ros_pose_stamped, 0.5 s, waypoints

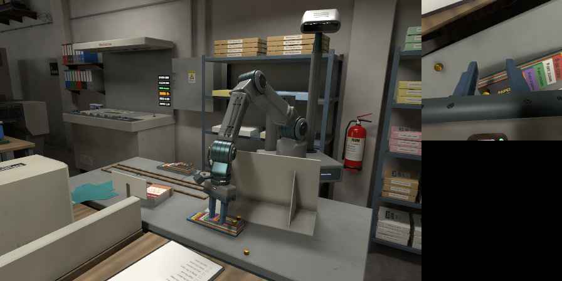R 515 -412 84, 5 -8 -100, -81 -59 1, 41. Base. Camera 1346 -495 539, -97 7 -23, 7 100 1
pose: {position: {x: 0.5153, y: -0.4115, z: 0.0840}, orientation: {x: 0.891, y: -0.452, z: 0.038, w: 0.024}}
gripper: {position: 0.0415}
base: {forward: 0.0000, left: 0.0000, turn_left: 0.000}

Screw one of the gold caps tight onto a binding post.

pose: {position: {x: 0.5938, y: -0.3331, z: 0.0460}, orientation: {x: 0.946, y: -0.325, z: 0.003, w: 0.005}}
base: {forward: -0.0004, left: 0.0000, turn_left: 0.001}
